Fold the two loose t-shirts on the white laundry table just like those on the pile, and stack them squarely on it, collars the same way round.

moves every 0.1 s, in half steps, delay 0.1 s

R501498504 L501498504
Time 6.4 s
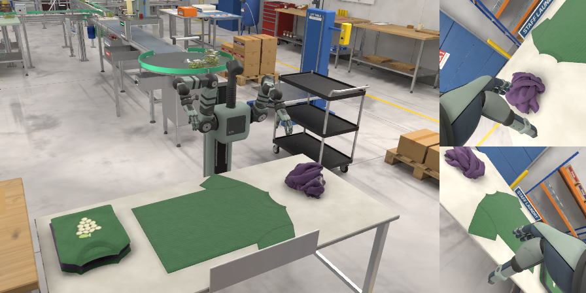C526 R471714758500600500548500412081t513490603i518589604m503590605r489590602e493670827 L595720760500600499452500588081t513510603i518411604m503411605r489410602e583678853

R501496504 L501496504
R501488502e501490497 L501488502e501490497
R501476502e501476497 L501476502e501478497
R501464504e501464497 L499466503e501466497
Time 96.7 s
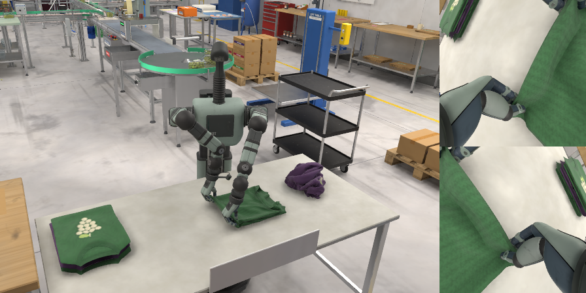C526 R500776667530592524428538442003t513525605i518542605m504541607r489540603e467669667 L523776625536593512588462529003t513475605i518459605m504459606r489461602e551677676

R506458504490494512500 L508458505495502515500
R508458504491494510500 L510458505496502512500
R506458504491494510500 L510460505496500512500
R503460503493494509500 L508460505496500512500e539480507
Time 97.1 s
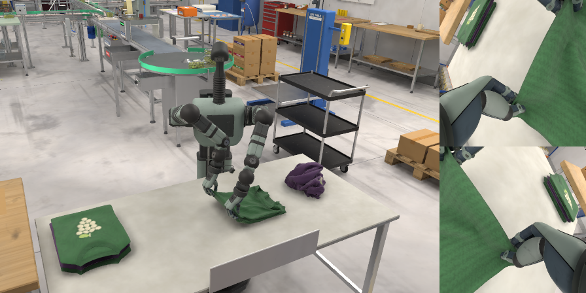C526 R501768667521596518428528437003t513526605i518542605m504541607r489540603e472662671 L525768625527596508591472530003t513474605i518458605m504459606r489461602e558669678

R505460502493496509500 L508458505496500512500
R505464502492496507500 L508462504497500510500
R504472505494498507500 L505470502498502507500
R501482502497498503500 L503482503500502504500
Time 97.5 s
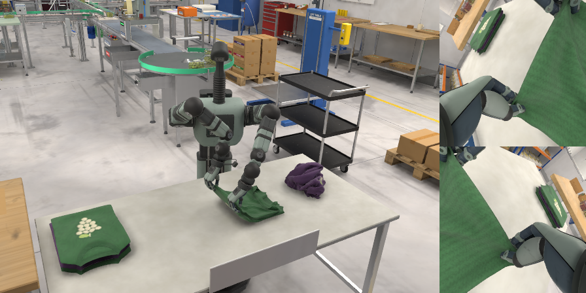C526 R502760667514598513429519433003t513526605i518542605m504541607r489540603e476656676 L526760625519598506593481531003t513474605i518458605m504459606r489461602e565664680

hold
hold
R499498503
L499498503
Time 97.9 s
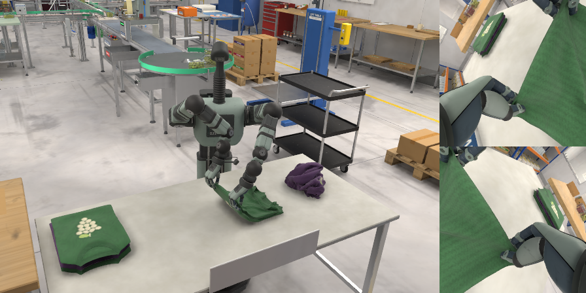C526 R502757667513598512429517432003t513526605i518542605m504541607r489540603e477655677 L527757625517598505594483530003t513474605i518458605m504459606r489461602e567663681

hold
hold
hold
hold
hold
R499500503
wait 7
R498482501497498503500 L501482502497498503500
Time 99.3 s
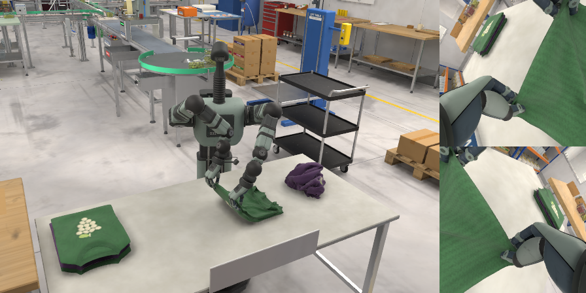C526 R502757667513598512429517432003t513526605i518542605m504541607r489540603e477655677 L527757625517598506594482530003t513474605i518458605m504459606r489461602e567663681

R498462501495496504500 L504462500496496506500
R499440498492492507500e501450538 L508440499495492510500
R498426494488490509500i498480490e503440552 L507426497494492513500
R496420489487488511500 L509418495495490515500
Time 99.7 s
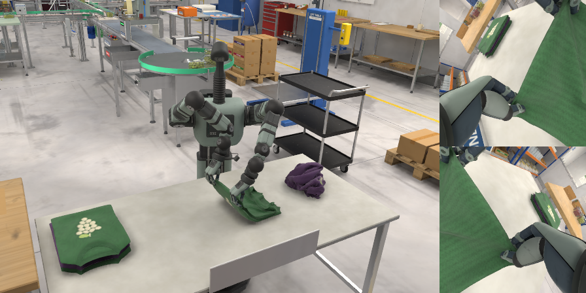C526 R502751666509599509431513429003t513526605i518543606m504541607r489540603e477649681 L528751625512599504594487533003t513474605i518458605m504459606r489461602e570659683

R494420485489488511500e493446556 L510418492495490515500
R492420479489490511500e493446562 L509422490495490515500
R491422476489490511500 L508422486493492515500
R491424476488488509500 L508422486493492515500
